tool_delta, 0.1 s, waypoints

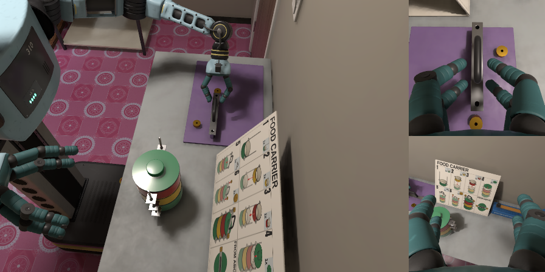R -226 463 202, 89 46 9, 16 -12 -98, 112, tips 19 -66 131, 19 66 131, -19 66 131, -19 -66 131. L 44 825 705, -7 79 -61, -99 0 11, 28, tips 19 22 131, 19 -22 131, -19 -22 131, -19 22 131. Base. Camera 916, 0 83 55, 100 0 0

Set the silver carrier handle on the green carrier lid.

R500500500500500500500 L500501513502500500501t500500499i500499499m500500499r500501499 B500500500
